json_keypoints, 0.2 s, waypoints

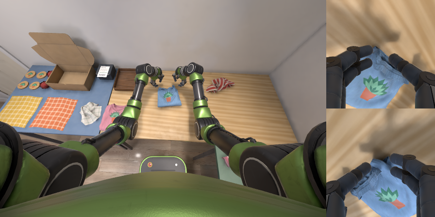R 702 -114 85, 17 7 -98, -63 -75 -16, 29, tips 0 -23 146, 12 22 147, -12 22 147. L 697 38 85, 16 -8 -98, 63 -75 17, 24, tips 0 21 146, 12 -20 146, -12 -20 147. Base. Head 0 63. Camera 98 -1 829, 45 0 -89, 0 -100 0
{"right": {"points": [681.6, -122.7, 202.6, 717.1, -95.5, 88.6, 686.2, -132.2, 80.6], "thumb": [0.0, -23.5, 145.6], "index": [11.5, 22.3, 147.0], "middle": [-11.5, 22.3, 146.9]}, "left": {"points": [677.2, 47.8, 202.5, 710.7, 21.4, 88.2, 682.8, 54.6, 80.8], "thumb": [0.0, 21.2, 145.9], "index": [11.5, -20.0, 146.4], "middle": [-11.5, -19.8, 146.7]}, "base": [0.0, 0.0, 0.000], "head": [0.001, 1.099]}

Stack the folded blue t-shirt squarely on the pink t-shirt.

{"right": {"points": [684.4, -112.7, 201.3, 716.7, -89.8, 85.3, 690.5, -131.5, 80.4], "thumb": [0.0, -24.1, 145.5], "index": [11.5, 23.1, 146.9], "middle": [-11.5, 23.0, 146.8]}, "left": {"points": [666.5, 50.6, 203.9, 696.3, 22.3, 89.0, 673.1, 59.3, 82.4], "thumb": [0.0, 21.7, 146.0], "index": [11.5, -20.7, 146.3], "middle": [-11.5, -19.7, 146.7]}}
